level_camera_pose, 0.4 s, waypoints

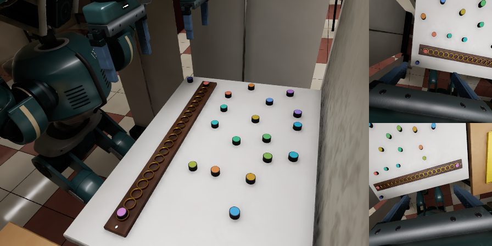R -139 217 479, 0 100 0, -44 0 -90, 110. L 7 285 814, 0 100 0, -44 0 -90, 110. Base. Camera 532, -8 63 77, 99 12 0
R465554370500600500456500410110 L502571453500600500456500410110 B500500500

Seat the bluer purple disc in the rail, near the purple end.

L502571454 B587497516
